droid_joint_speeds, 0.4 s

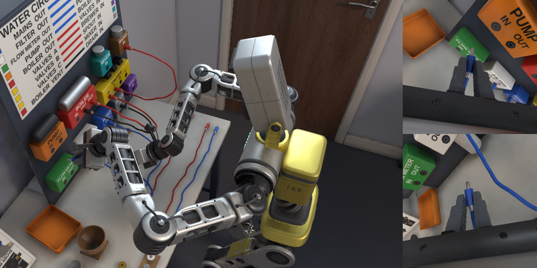R joints 94 1 -101 97 -142 77 -45, 504 109 115, 78 17 -61, -22 -83 -52, 13. L joints 121 52 -104 100 -104 69 -96, 574 253 276, 70 3 -72, 40 -85 36, 13. Torso joints 348. Base. Camera -33 853 1265, 22 -63 -75, -94 -35 2

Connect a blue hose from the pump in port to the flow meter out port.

[-0.14, -0.29, 0.09, -0.94, -0.01, -0.91, -0.42, 1.00, -0.17, 0.16, 0.21, -0.33, 0.57, -0.38, -1.03, 1.00, 0.000, 0.000, 0.000, 0.000]
